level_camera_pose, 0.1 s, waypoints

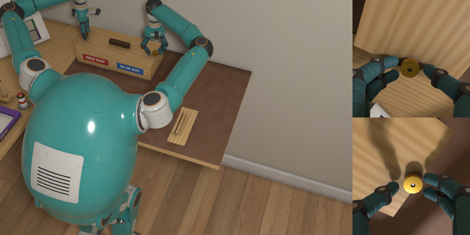R -47 1240 1472, 1 100 0, 96 -1 27, 35, tips 0 -26 146, 12 26 147, -12 25 146. L -376 1242 1585, 0 100 0, 10 0 -99, 35, tips 0 26 145, 12 -26 146, -12 -25 146. Base. Camera 1349, 3 75 66, 100 -4 0
R488810618501600500596499527035t500500500i500500500m500500500 L406810646500600500510500401035t500500500i500500500m500500500 B500500500

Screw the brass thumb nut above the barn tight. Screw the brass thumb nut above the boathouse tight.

R489810618501600500571500571035i500499500 L406811646500600500559500419035m500499500
